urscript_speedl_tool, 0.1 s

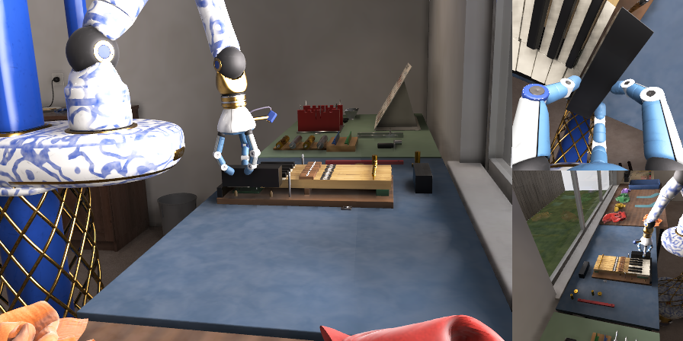R -51 282 1238, 5 100 1, -24 2 -97, 42, tips 0 -34 147, 20 17 145, -20 16 144. Base. Camera 1137, -1 23 97, 100 5 0

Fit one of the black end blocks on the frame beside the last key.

speedl(in_tool([-0.004, -0.003, 0.041, 0.00, 0.00, 0.00]), a=5)
rq_move(207)
set_thumb([0.000, 0.000, 0.000])
set_index([0.000, 0.000, 0.000])
set_middle([0.000, 0.000, 0.000])
set_base([0.000, 0.000, 0.00])
